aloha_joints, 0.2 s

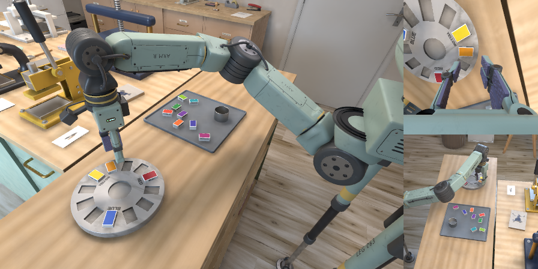R joints 15 115 -87 75 -66 99 2, 740 254 67, 0 1 -100, 87 -49 0, 43. Torso joints 569. Base. Camera 382 518 466, 32 -69 -64, -89 -46 5
[0.254, 2.012, -1.519, 1.306, -1.154, 1.722, 0.038, 0.36, 0.569, 0.000, 0.000, 0.000]

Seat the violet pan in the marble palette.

[0.394, 2.012, -1.472, 1.412, -1.145, 1.720, -0.037, 0.26, 0.569, 0.000, 0.000, 0.000]
